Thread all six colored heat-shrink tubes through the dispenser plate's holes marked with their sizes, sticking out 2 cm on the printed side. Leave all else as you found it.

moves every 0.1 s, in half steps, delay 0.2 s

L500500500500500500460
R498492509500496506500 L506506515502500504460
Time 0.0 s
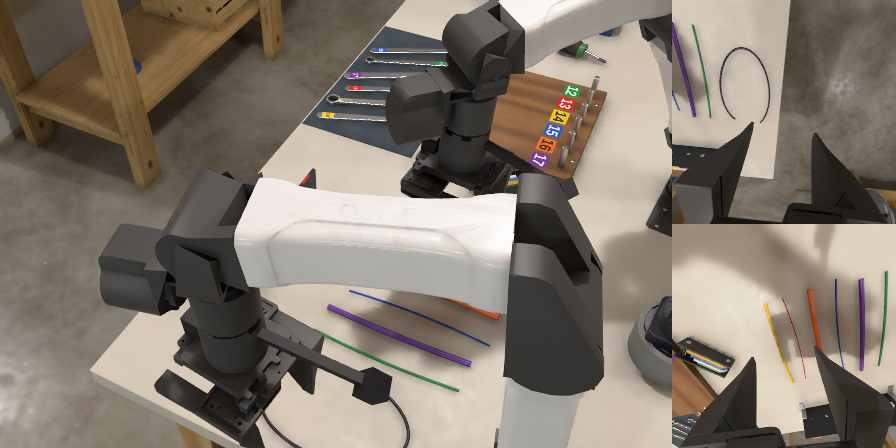C547 R544673412504600501446503416075 L485660334502600500445501416075

R495482522501492514500 L512514539505498510460
R494474545502484523500 L521524562507496514472
R494470569502478528500 L528530579509496518500
R491472582501474533500 L533536588509494518500
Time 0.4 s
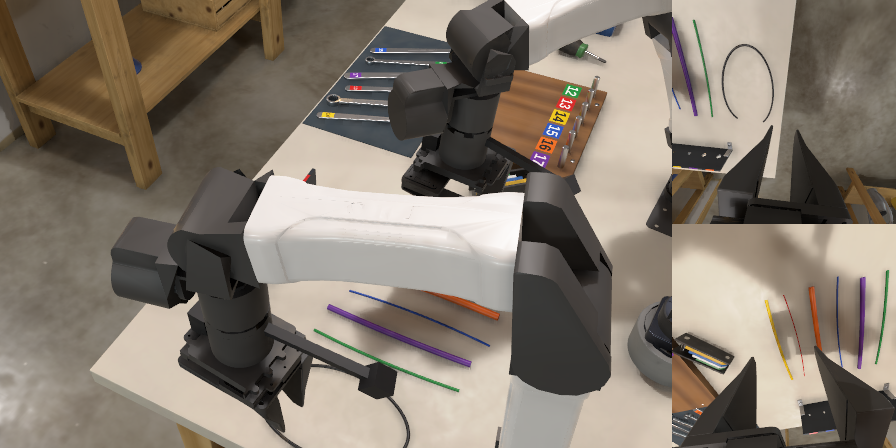C547 R544671415498600502450501413075 L487663339497600502446501416018

R488478582501472533500 L533538591507494519500
R487484578501472533500 L532540592507494519500
R484490578503472531500 L535542592507494519500
R484492578503472531500 L536546591507494516500
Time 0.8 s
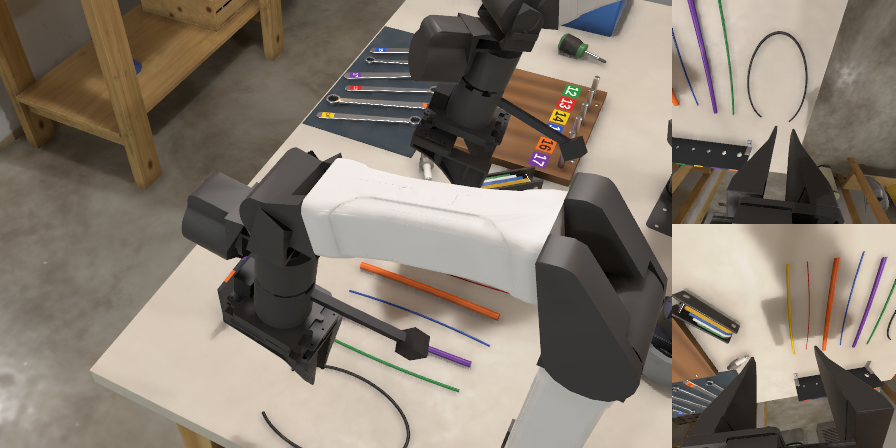C547 R541668429478598500467493406075 L492670356486599507449499414018

R484494578501472533500 L536552591506494515500
R485492579501472533500 L535556589506494515500
R483492580503472531500 L538562585503494515500
R480492580503472531500 L539562572501494511500
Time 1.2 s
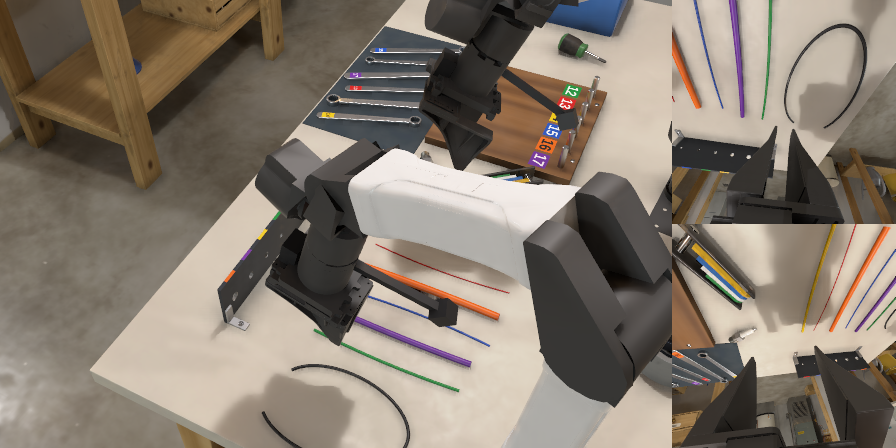C547 R538667444460591496485489402075 L499679374476596512452499412018

R478494578501472533500 L537556555501496508500
R475500579501472530500 L530546536
R472506576501472530500 L523538519
R471512575500472528500 L513526506
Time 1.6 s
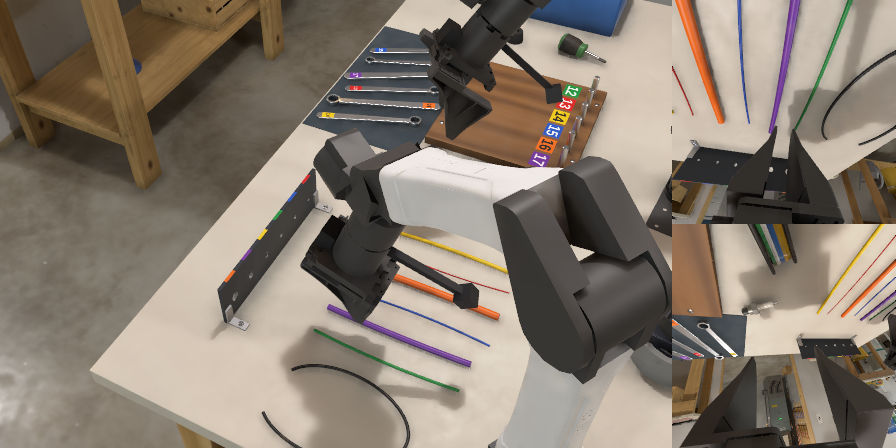C547 R534667459445583489505490401075 L505688386469594514454498411018

R468520575500472528500 L506518500
R474522559499478520500 L503512497
R489520532
hold
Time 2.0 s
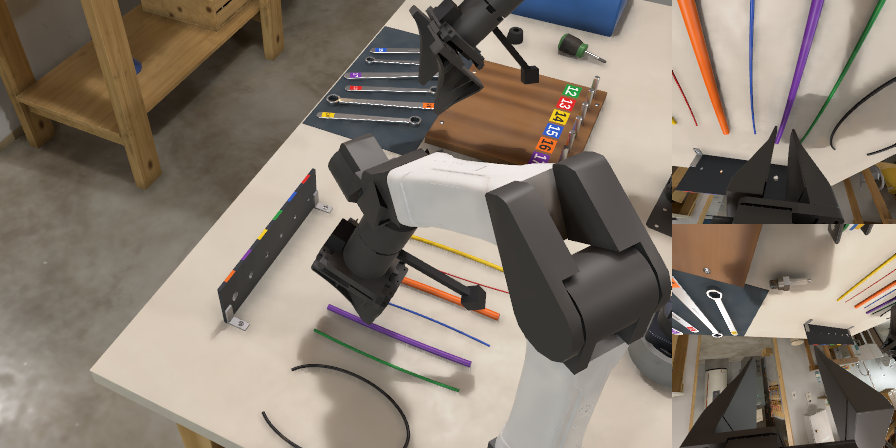C547 R528668472433572479523493403075 L507690387469594514454498411018

R500510503500498500500
hold
L501508498499498502500
R488504514500494506500 L505512497500498503500
R472494534501488517500 L514516493503500503500
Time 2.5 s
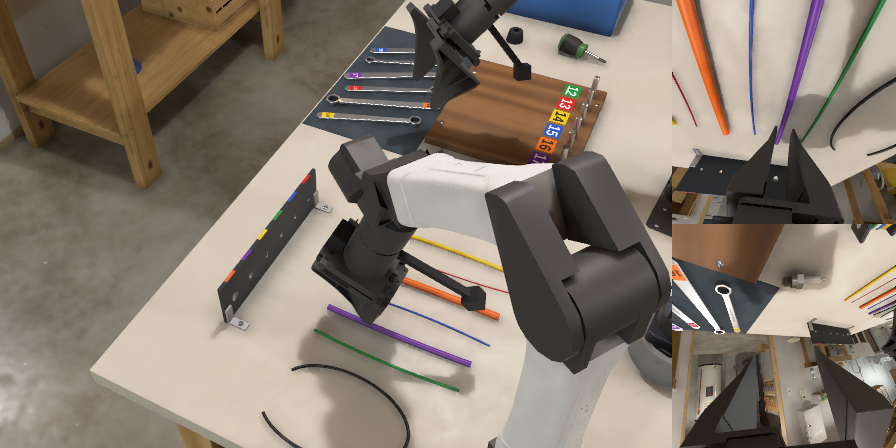C547 R528669473433571478524493403075 L507690387469594514454498411018

R463490544503484521500 L518516491505500504500
R465488541503486521500 L516512493
R474490528503490515500 L511508499
L508506499
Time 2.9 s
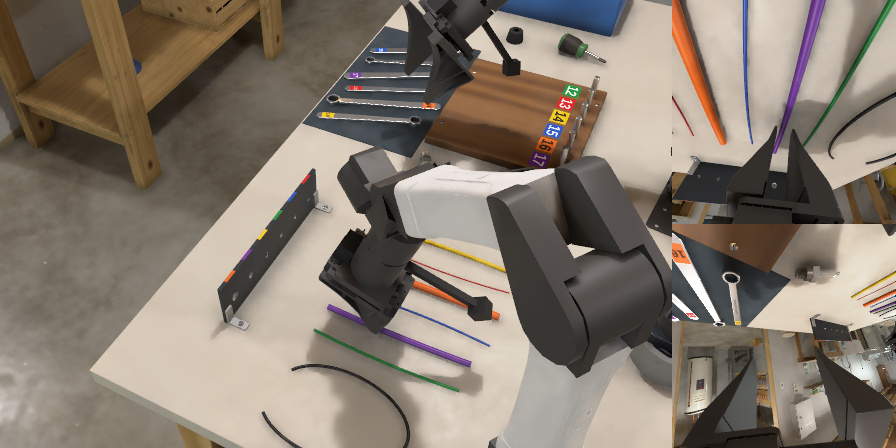C547 R524668479429565474532496405075 L510694385469594514454498411018

L504504498
hold
hold
hold
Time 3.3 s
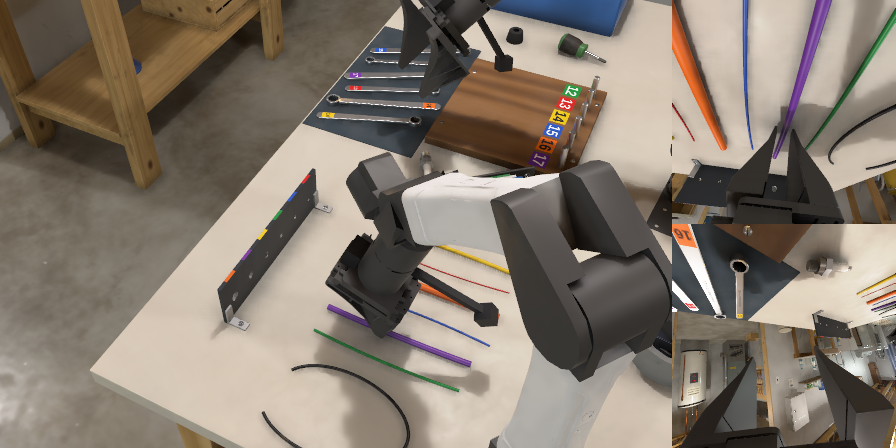C547 R523668480428563473533497406075 L511695385468594515454499411018

L500498500503500503488
hold
hold
hold
hold
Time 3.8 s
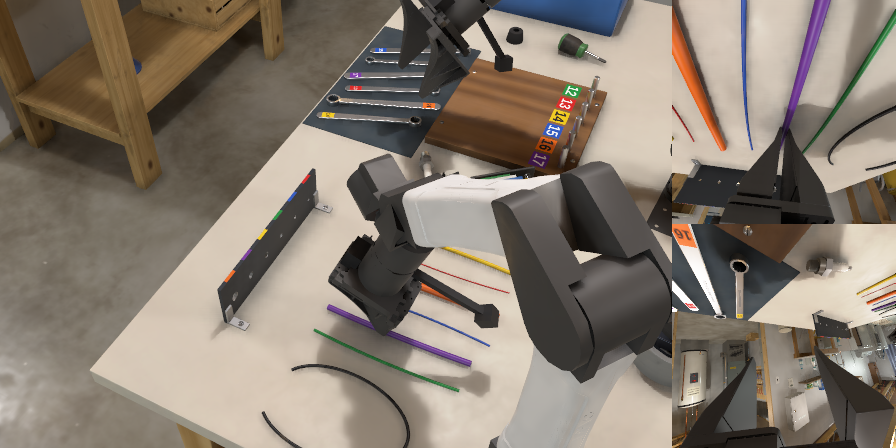C547 R523668480428563473533497406075 L511695385468594515454499411007

L499498502502500501497
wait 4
L486464504503500503500
L468440510505500507500
L434448525506500508500
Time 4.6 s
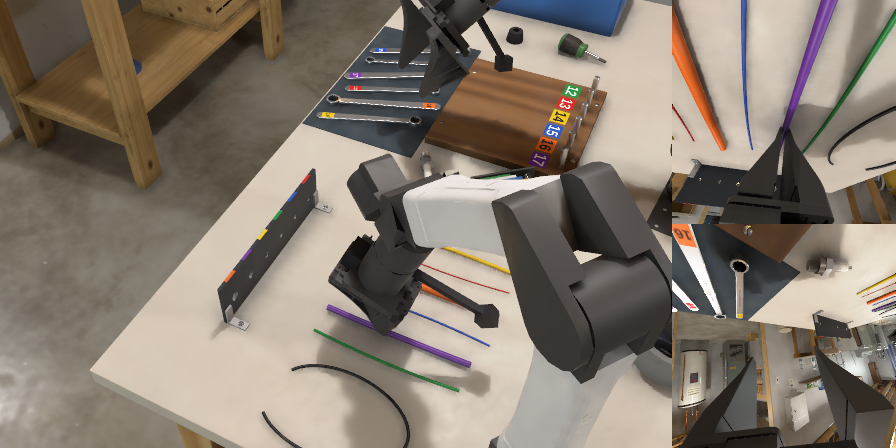C547 R523668480428563473533497406075 L511695385468594515454499411006

L407480536508500509500
L402506535504500508500
L419516531502500507500
L444512523
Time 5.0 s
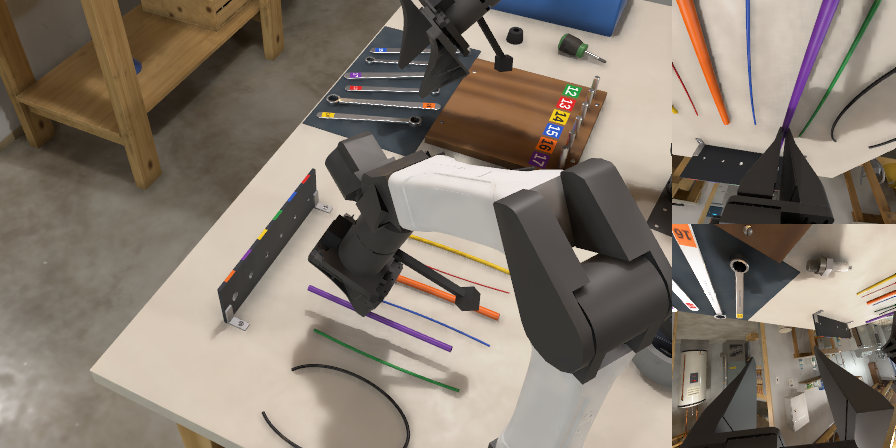C547 R523668480428563473533497406075 L499689389464591518454500411006

L462506517
L474502512
hold
L491500508
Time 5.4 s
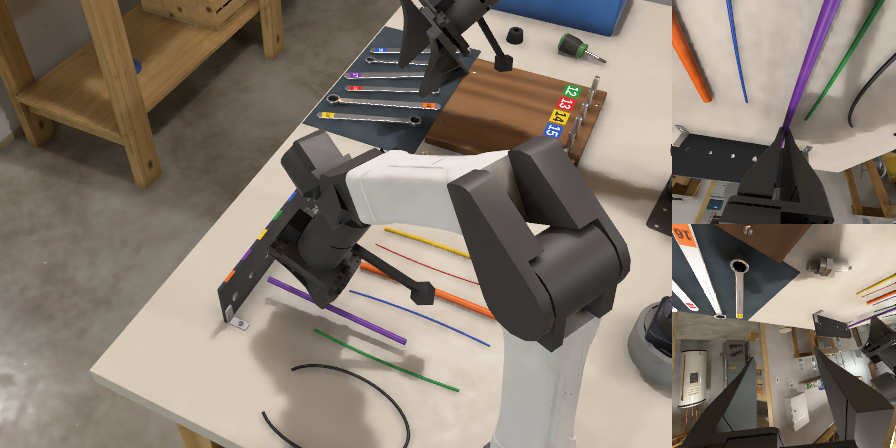C547 R523668480428563473533497406075 L490691392462591518454499411006

hold
hold
hold
L488502505499500502500
L484506507495498503500
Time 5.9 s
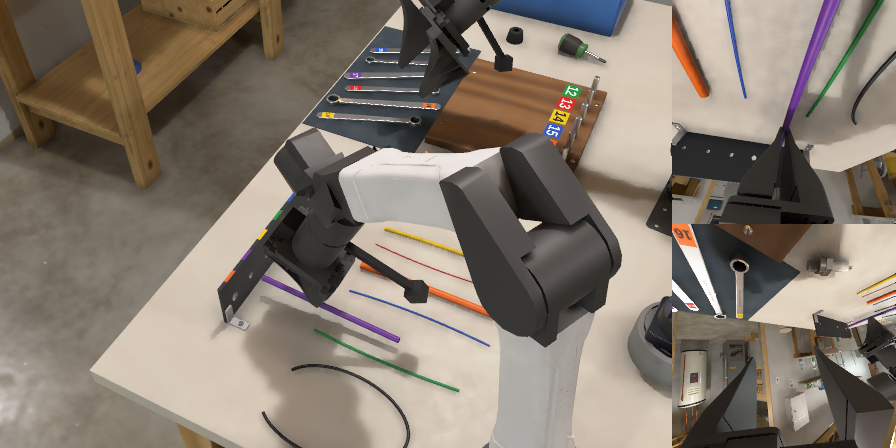C547 R523668480428563473533497406075 L489691392462591518455498411006

L482508506
L485506503495498503500
L490502502
hold
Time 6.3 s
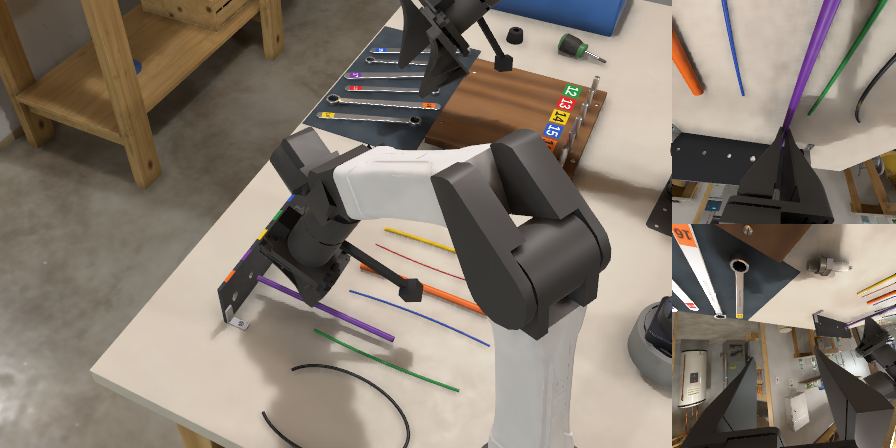C547 R523668480428563473533497406075 L487692393461591515455496411006

hold
L494502500
hold
L486498504499498504500
L477496509498498506500
L469498515
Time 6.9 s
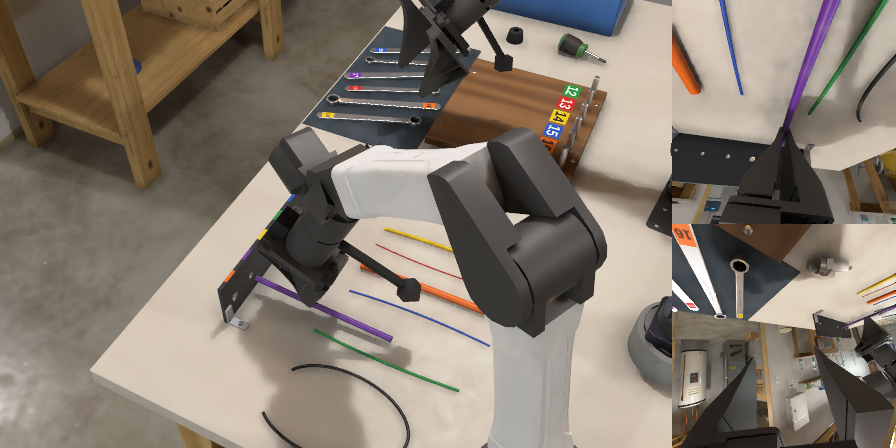C547 R523668480428563473533497406075 L486692393460590515456495410006

L465500517497500500500
L466500513
L468498510
L481498507
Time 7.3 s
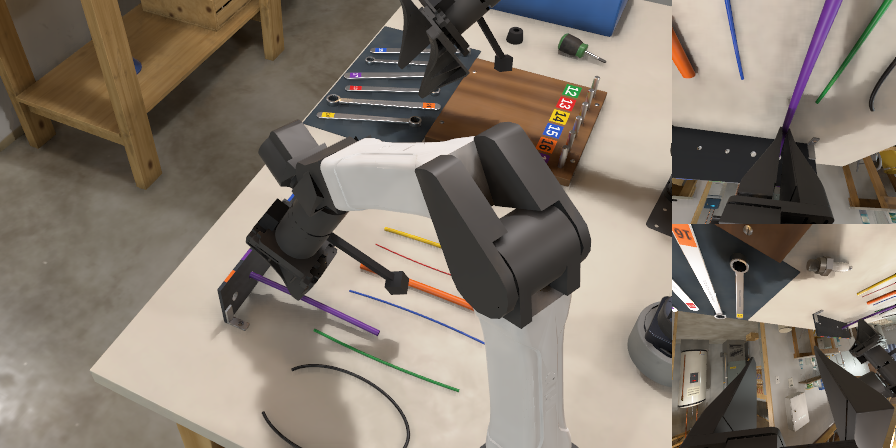C547 R523668480428563473533497406075 L481691396458590514456494410006

hold
hold
hold
L498504499500502497512
hold
